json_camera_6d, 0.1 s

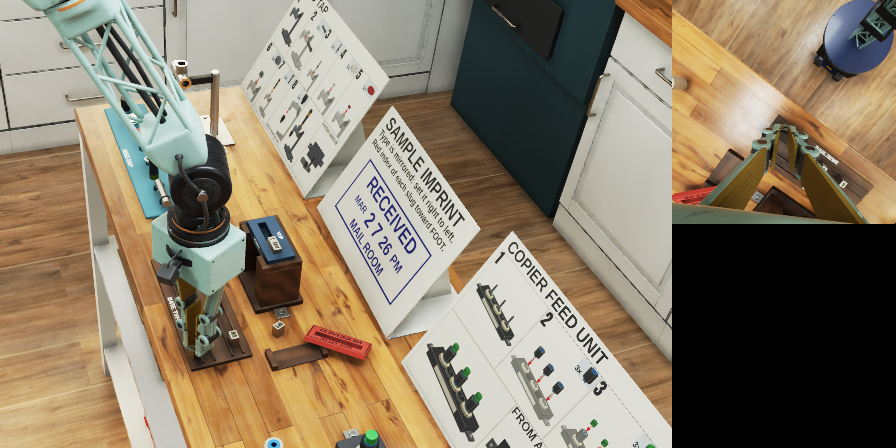R -223 184 1456, -10 75 66, -79 -46 41, 13. Camera 1160, 10 -75 -65
{"arm": {"position": [-0.223, 0.184, 1.456], "rotation": [-0.611, 0.473, -0.635, -0.785, -0.465, 0.409], "gripper": 0.013}}

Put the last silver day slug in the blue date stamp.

{"arm": {"position": [-0.222, 0.180, 1.452], "rotation": [-0.611, 0.473, -0.635, -0.785, -0.465, 0.410], "gripper": 0.009}}
